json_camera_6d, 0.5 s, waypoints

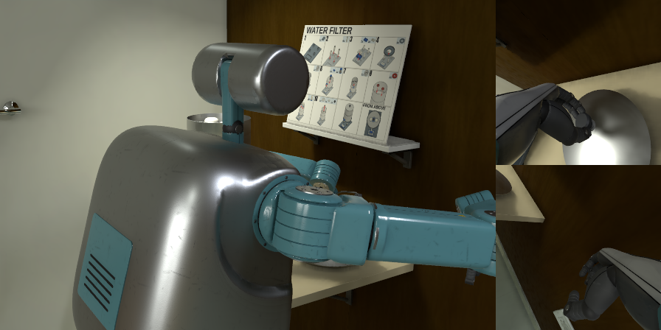R 506 258 1299, -1 97 23, 59 -18 79, 20, tips 16 23 106, 17 72 108, 6 43 74. L 228 197 1610, 0 97 23, -19 23 -95, 26, tips 14 -26 124, 24 -67 125, 7 -68 125. Base. Camera 618, 1 -97 -23
{"right": {"position": [0.506, 0.258, 1.299], "rotation": [-0.811, -0.137, 0.569, 0.586, -0.181, 0.790], "gripper": 0.020, "thumb": [0.016, 0.023, 0.106], "index": [0.017, 0.072, 0.108], "middle": [0.006, 0.043, 0.074]}, "left": {"position": [0.228, 0.197, 1.610], "rotation": [0.981, 0.048, -0.186, -0.192, 0.228, -0.955], "gripper": 0.026, "thumb": [0.014, -0.026, 0.124], "index": [0.024, -0.067, 0.125], "middle": [0.007, -0.068, 0.125]}, "base": [0.000, 0.000, 0.000]}

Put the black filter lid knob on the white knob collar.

{"right": {"position": [0.506, 0.259, 1.299], "rotation": [-0.811, -0.137, 0.569, 0.586, -0.181, 0.790], "gripper": 0.020, "thumb": [0.016, 0.023, 0.106], "index": [0.017, 0.072, 0.108], "middle": [0.006, 0.044, 0.073]}, "left": {"position": [0.229, 0.203, 1.611], "rotation": [0.700, 0.167, -0.694, -0.714, 0.154, -0.683], "gripper": 0.011, "thumb": [0.018, -0.047, 0.117], "index": [0.022, -0.058, 0.123], "middle": [0.007, -0.059, 0.122]}, "base": [0.000, 0.000, 0.000]}
